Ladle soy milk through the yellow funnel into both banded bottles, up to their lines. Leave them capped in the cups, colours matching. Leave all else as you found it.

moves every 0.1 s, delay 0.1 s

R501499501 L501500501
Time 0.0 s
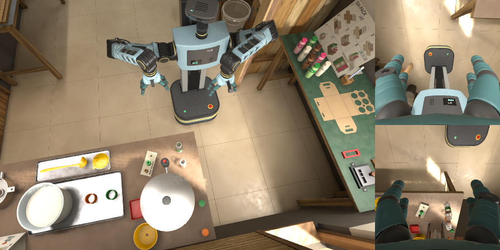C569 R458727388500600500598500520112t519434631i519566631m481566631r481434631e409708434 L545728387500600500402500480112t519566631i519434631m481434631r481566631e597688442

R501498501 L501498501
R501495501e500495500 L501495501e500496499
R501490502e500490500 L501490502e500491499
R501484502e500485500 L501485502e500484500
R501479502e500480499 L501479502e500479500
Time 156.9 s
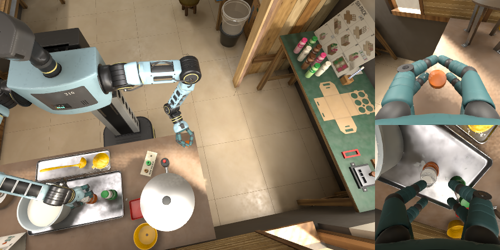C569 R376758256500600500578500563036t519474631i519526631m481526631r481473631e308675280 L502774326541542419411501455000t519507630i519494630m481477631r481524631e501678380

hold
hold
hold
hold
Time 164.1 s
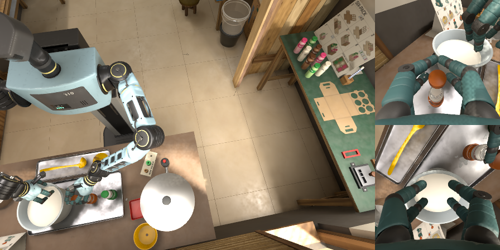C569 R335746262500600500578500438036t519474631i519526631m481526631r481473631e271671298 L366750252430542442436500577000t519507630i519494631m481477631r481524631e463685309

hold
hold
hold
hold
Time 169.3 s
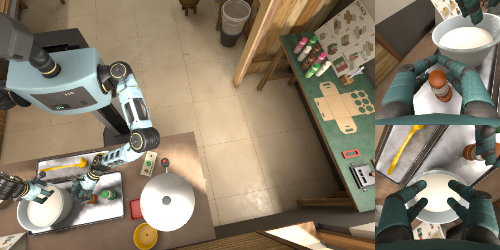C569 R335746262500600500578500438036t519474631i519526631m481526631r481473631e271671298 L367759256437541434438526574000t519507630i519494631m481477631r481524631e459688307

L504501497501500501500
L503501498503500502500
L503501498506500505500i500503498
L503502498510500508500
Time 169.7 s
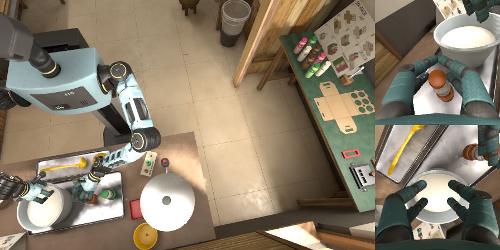C569 R335746262500600500578500438036t519474631i519526631m481526631r481473631e271671298 L368759255436541435438523575000t519507630i519494631m481477631r481524631e459688308

L504503498512500510500
L503503499513500511500
L502503500510500509500
L502502501507500506500
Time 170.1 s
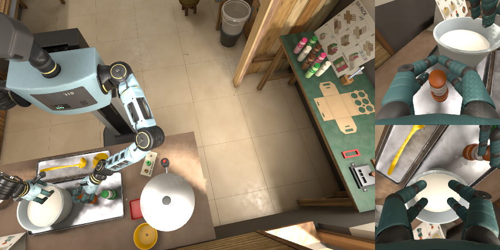C569 R335746262500600500578500438036t519474631i519526631m481526631r481473631e271671298 L368760254432542440436506577000t519507630i519494630m481477631r481524631e463691310

L501501501
hold
hold
hold
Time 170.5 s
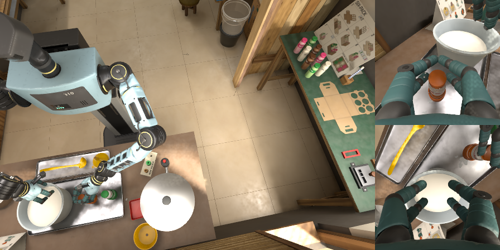C569 R335746262500600500578500438036t519474631i519526631m481526631r481473631e271671298 L369761254430542442436500577000t519507630i519494630m481477631r481524631e464693311

hold
hold
hold
hold
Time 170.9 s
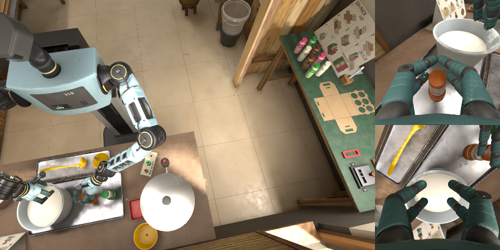C569 R335746262500600500578500438036t519474631i519526631m481526631r481473631e271671298 L369761254430542442436500577000t519507630i519494630m481477631r481524631e464693311

hold
hold
hold
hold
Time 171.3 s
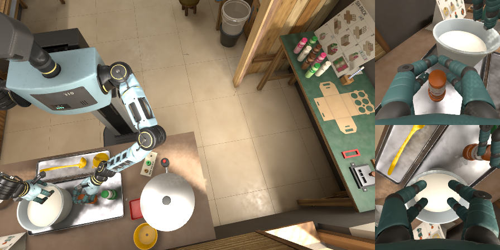C569 R335746262500600500578500438036t519474631i519526631m481526631r481473631e271671298 L369761254430542442436500577000t519507630i519494630m481477631r481524631e464693311

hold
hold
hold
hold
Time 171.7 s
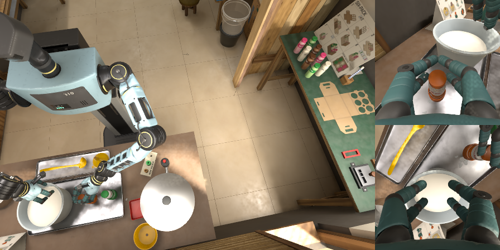C569 R335746262500600500578500438036t519474631i519526631m481526631r481473631e271671298 L369761254430542442436500577000t519507630i519494630m481477631r481524631e464693311

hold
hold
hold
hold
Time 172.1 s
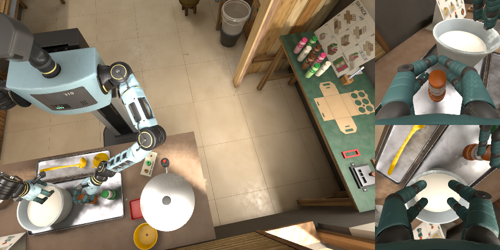C569 R335746262500600500578500438036t519474631i519526631m481526631r481473631e271671298 L369761254430542442436500577000t519507630i519494630m481477631r481524631e464693311

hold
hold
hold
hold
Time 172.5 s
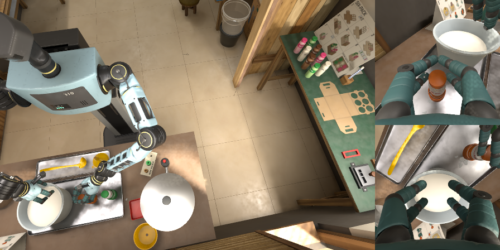C569 R335746262500600500578500438036t519474631i519526631m481526631r481473631e271671298 L369761254430542442436500577000t519507630i519494630m481477631r481524631e464693311

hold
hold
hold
Lt500506501i500495501m500501499r500499499
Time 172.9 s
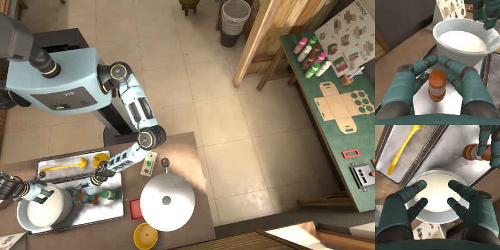C569 R335746262500600500578500438036t519474631i519526631m481526631r481473631e271671298 L369761254430542442436500577000t519507630i519494630m481477631r481524631e464693311

Lt500521502i500478502m500491500r500509500
Lt500529501i500466501m500484500r500516500
Lt500527500i500470500m500484500r500516500
hold
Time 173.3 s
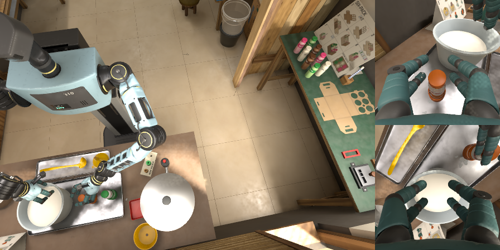C569 R335746262500600500578500438036t519474631i519526631m481526631r481473631e271671298 L369761254430542442436500577043t519530632i519471632m481467631r481534631e464693311

Lr500505500
Lt500502499i500497499
hold
hold
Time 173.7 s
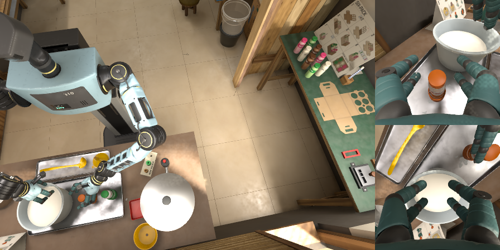C569 R335746262500600500578500438036t519474631i519526631m481526631r481473631e271671298 L369761254430542442436500577066t519541631i519459631m481459631r481541631e464693311

hold
hold
hold
hold
